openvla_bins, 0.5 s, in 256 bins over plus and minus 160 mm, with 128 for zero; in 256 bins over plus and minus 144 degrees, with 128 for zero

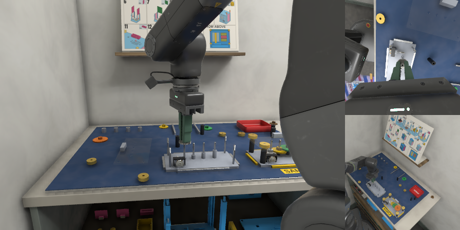R 33 56 558, 1 97 25, -35 -23 91, 10. Base. Camera 1074, 0 -97 -25

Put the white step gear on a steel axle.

128 132 128 128 128 128 0 128 128 128
